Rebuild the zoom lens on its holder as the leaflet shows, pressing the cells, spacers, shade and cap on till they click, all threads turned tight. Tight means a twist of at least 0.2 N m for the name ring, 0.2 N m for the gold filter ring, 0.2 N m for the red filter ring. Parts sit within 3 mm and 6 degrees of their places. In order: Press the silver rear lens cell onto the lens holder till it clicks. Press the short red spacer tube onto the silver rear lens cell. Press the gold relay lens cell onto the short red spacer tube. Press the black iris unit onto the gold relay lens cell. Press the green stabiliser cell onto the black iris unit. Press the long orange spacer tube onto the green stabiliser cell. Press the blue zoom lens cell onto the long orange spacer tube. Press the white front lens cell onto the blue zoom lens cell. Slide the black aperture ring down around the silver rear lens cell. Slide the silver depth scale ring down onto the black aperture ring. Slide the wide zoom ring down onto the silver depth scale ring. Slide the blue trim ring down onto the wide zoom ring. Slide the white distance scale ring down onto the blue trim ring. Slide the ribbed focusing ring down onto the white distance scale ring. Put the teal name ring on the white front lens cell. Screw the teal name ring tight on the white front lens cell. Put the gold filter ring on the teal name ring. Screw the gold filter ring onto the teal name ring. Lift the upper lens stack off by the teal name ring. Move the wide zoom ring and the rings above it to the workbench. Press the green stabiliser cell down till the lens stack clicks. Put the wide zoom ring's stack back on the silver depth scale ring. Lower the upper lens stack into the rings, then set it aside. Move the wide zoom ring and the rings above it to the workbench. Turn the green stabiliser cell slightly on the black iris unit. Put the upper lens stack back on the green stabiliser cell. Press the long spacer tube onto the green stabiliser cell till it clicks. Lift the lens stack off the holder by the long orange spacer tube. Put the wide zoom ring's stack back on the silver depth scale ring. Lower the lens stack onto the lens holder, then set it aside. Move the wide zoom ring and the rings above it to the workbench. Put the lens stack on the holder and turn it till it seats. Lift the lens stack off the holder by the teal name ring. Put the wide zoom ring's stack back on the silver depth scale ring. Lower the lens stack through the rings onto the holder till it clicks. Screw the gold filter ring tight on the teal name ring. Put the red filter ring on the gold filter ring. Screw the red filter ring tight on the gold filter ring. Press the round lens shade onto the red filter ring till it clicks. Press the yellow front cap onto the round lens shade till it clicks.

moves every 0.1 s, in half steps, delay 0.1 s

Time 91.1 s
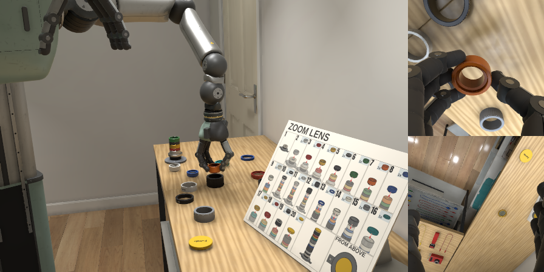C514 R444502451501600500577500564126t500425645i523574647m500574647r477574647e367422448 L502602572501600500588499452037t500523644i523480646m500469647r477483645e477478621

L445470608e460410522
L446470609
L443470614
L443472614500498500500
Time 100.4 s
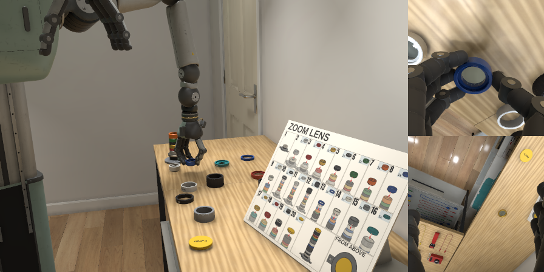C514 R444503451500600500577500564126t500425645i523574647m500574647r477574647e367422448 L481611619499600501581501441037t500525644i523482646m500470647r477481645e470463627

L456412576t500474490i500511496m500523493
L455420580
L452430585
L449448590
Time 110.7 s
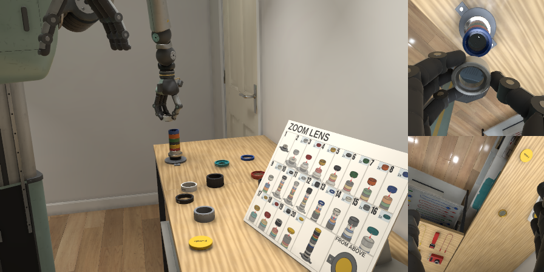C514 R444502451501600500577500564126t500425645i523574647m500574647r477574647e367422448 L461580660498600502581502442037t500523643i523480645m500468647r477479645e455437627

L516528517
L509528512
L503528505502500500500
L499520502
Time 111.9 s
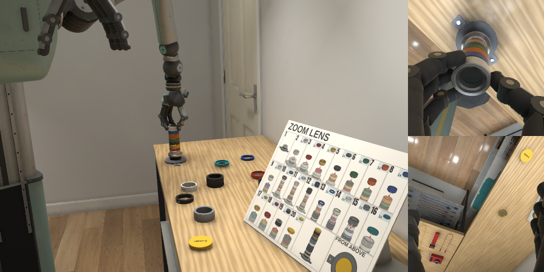C514 R444503450501600500577500564126t500425645i523574647m500574647r477574647e367422448 L465591663497600504581505441037t500523643i523480645m500468647r477480645e460449630

L500514498498500500500
Lt500475489i500509497m500521495r500509497
hold
L497510497t500477491i500508498m500520496r500508498
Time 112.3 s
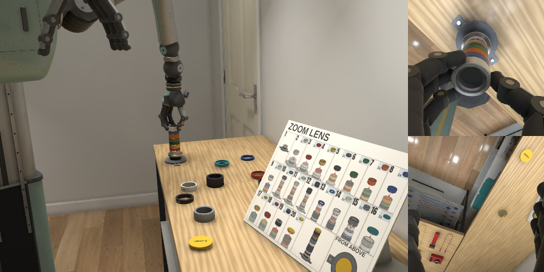C514 R444503451501600500577500564126t500425645i523574647m500574647r477574647e367422449 L465592663496600504581505441037t500522643i523480645m500468646r477479645e460449630

L498504499t500483495i500504499m500516497r500505499
L496498501t500490498i500502500m500511499r500503500
L496498501t500496499i500501500m500504500r500501500
Lt500500499i500501500m500501500r500500499
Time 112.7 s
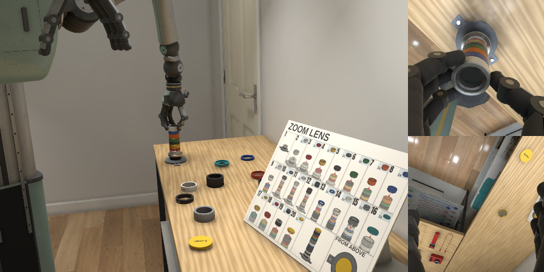C514 R444503451500600500577500564126t500425645i523574647m500574647r477574647e367422449 L465591663496600503581505441038t500523644i523479645m500467647r477478646e460449630

Lt500500499i500500499m500500499r500500499
Lt500500499m500500499r500500499
Lt500500499i500499500m500499500r500499500
Lt500502500i500497500m500497500r500497500
Lt500503500i500496500m500497500r500497500
Li500496500r500497500
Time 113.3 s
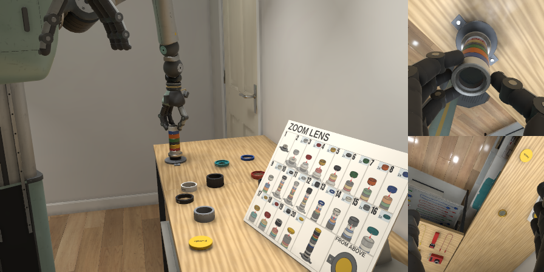C514 R444502451501600500577500564126t500425645i523574647m500574647r477574647e367422448 L465591663496600503581505441042t500525643i523478645m500465647r477476645e460449630

Lm500499500
L498492499t500504501i500495501m500501500r500496501
L498464492497500497500t500508501i500492501m500497500r500492501
L497438480494500493500t500512502i500488501m500494500r500489501
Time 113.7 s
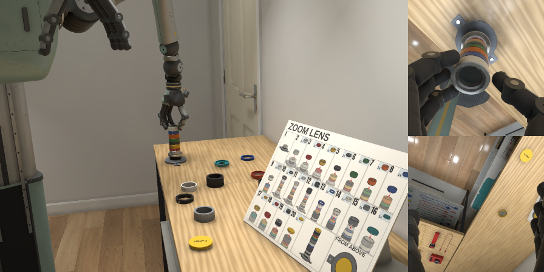C514 R444502451500600500577500564126t500425645i523574647m500574647r477574647e367422448 L465590662497600503581504441047t500528643i523473645m500463647r477472645e460448630

L503444442496500493500t500513501i500487501m500490500r500488501
L510466403497500497500t500514501i500487501m500489500r500487501e486450477
L512494386r500491500
L514514384m500497500
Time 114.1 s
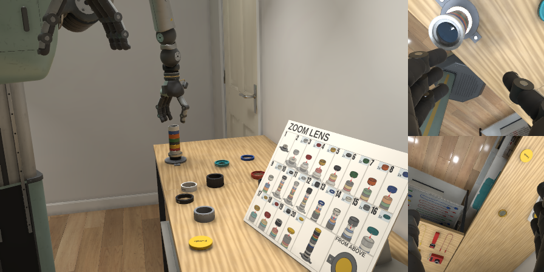C514 R444502451501600500577500564126t500425645i523574647m500574647r477574647e367422448 L466580650500600500581500441068t500540645i523460647m500455647r477460647e455436625

L515530381
L514538386m500502500
L511540389i500499500m500503500
L510540387500500500500
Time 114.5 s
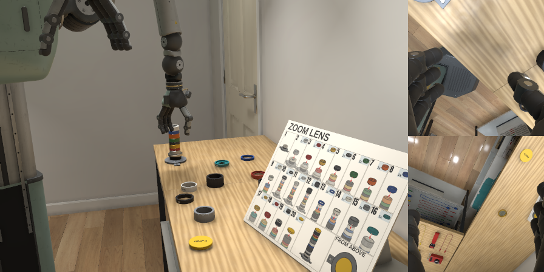C514 R444503451500600500577500564126t500425645i523574647m500574647r477574647e367422448 L470587621500600500581500441077t500546645i523456647m500452647r477455646e459438623

L510538387
L512540386
L512540386
L512540388
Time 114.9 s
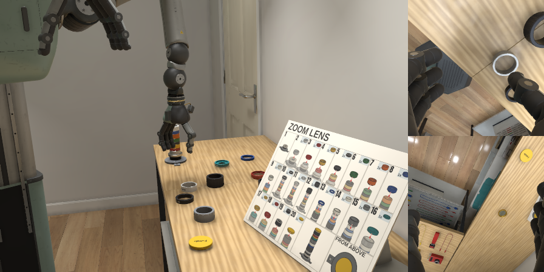C514 R444502451501600500577500564126t500425645i523574647m500574647r477574647e367422448 L473596596500600500581500441075t500547645i523455647m500454647r477455646e468451624

L514542384
L511540389
L511538390
L509538401
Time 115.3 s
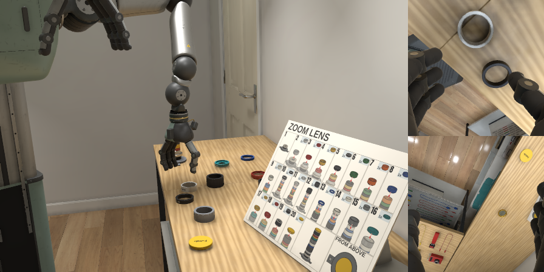C514 R444503451501600500577500564126t500425645i523574647m500574647r477574647e367422448 L477605571500600500581500441075t500547645i523455647m500454647r477455646e476473622

L505542433
L500544465
L499528488
hold
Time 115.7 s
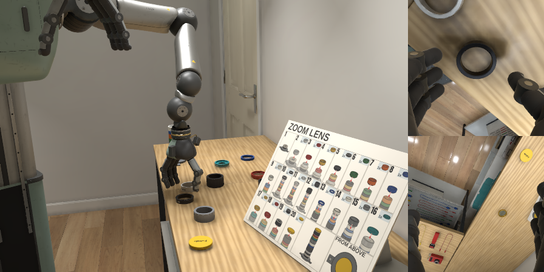C514 R444503450501600500577500564126t500425645i523574647m500574647r477574647e367422448 L478614559500600500581500441075t500547645i523455647m500454647r477455646e479493617

hold
hold
L498524500503500503500t500499500i500501500m500501500r500502500
L500546500503502505500t500496500i500504500m500505500r500504500
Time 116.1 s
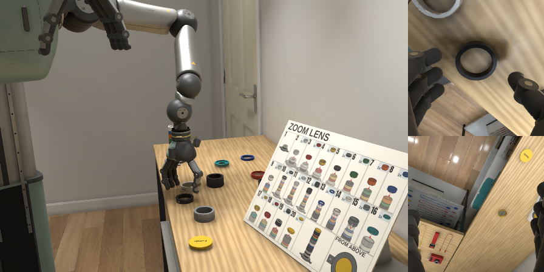C514 R444502451501600500577500564126t500425645i523574647m500574647r477574647e367422448 L478615559500600500581500441075t500547645i523455647m500454647r477455646e479494616

L500542498t500495500i500505500r500505500
L500524500502500500500m500505500
L498510500i500501500m500501500
Lt500493500i500504500m500504500r500504500
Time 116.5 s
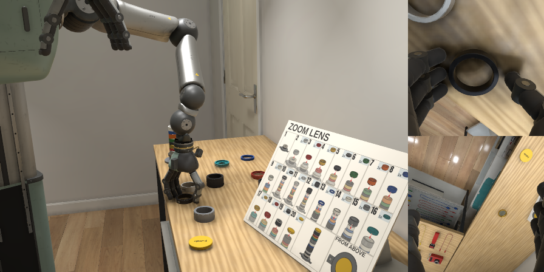C514 R444503451500600500577500564126t500425645i523574647m500574647r477574647e367422448 L479623558498600502581503441066t500542645i523459647m500459647r477459646e479501614

Lt500499500i500501500m500501500r500501500
Lt500498500i500501500m500501500r500501500
L495502503500500502500t500495500i500504500m500504500r500504500
Lt500492500i500507500m500507500r500507500
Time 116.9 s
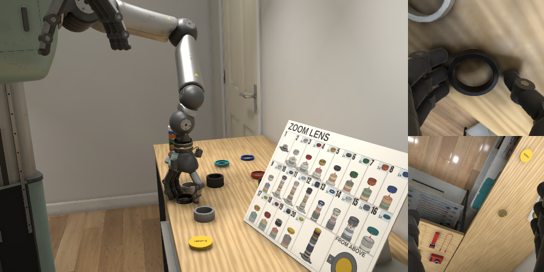C514 R444502451501600500577500564126t500425645i523574647m500574647r477574647e367422448 L479623558499600502581502441064t500542645i523461647m500460647r477461646e479501614

Lt500489500i500510500m500510500r500510500
Lt500488500i500505500m500506500r500505500
Lt500493500i500506500m500501500r500505500
Lt500498500i500501500m500502500r500501500
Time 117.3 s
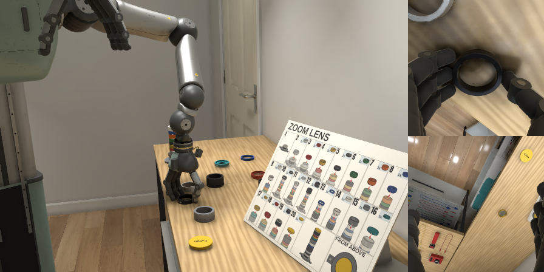C514 R444503451501600500577500564126t500425645i523574647m500574647r477574647e367422448 L479623558499600501581502441054t500537645i523469647m500466647r477469647e479501614

Lt500495499i500503499m500506499r500502500
Lt500491498i500504498m500509498r500503499
Lt500489498i500504499r500504499
Lt500488498i500504499m500509498r500504499
hold
Lr500502500
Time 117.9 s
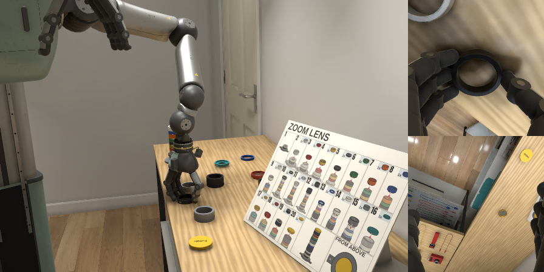C514 R444503451501600500577500564126t500425645i523574647m500574647r477574647e367422448 L479623558499600501581502441052t500536645i523473646m500466647r477474646e479501614

hold
Lt500488498
L495496505
L494468508500500500500
L495436514497500497500
L489422542
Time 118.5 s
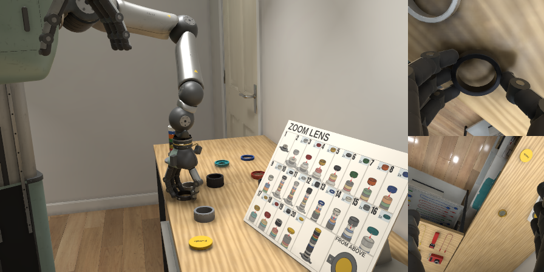C514 R444503451500600500577500564126t500425645i523574647m500574647r477574647e367422448 L478621559499600501581502441052t500536645i523473646m500466647r477474646e479499615

L483422574i500504500m500511499r500502500
L478432596e475376533
L477442602
L478444606
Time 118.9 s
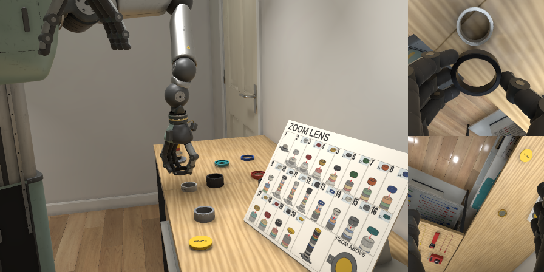C514 R444503451501600500577500564126t500425645i523574647m500574647r477574647e367422448 L475604576500600500581500441052t500535645i523472646m500466647r477474646e476475622

L478446608
L478448606
L478448606
L480450606
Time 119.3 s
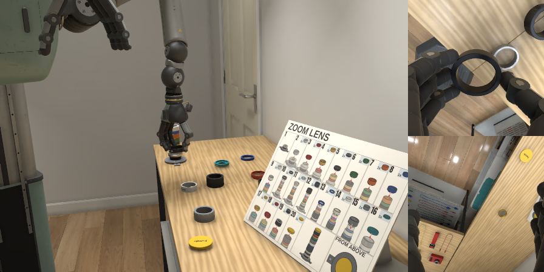C514 R444502451500600500577500564126t500425645i523574647m500574647r477574647e367422449 L471592599500600501581501441052t500535645i523472646m500466647r477475646e467450623

L478450606e455434500
L476448608
L478450606500498498500
L476454608
